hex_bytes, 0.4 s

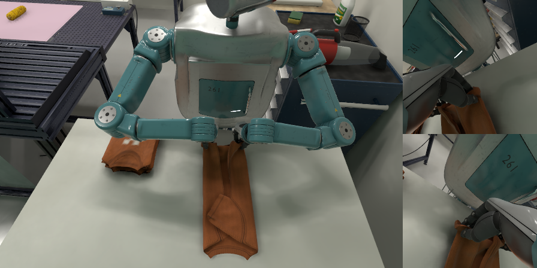R 32 684 527, 0 100 0, 35 0 94, 3, tips 15 33 125, 25 49 125, 4 53 126. L 161 685 524, 1 100 0, 31 0 -95, 2, tips 12 -35 125, 17 -52 126, 3 -53 125. Base. Camera 751, 1 77 64, 100 -1 0

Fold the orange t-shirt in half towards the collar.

80A858646800800800FFF80080080080080080080080080083A7B9649800800800FFF800800800800800800800800800800800800
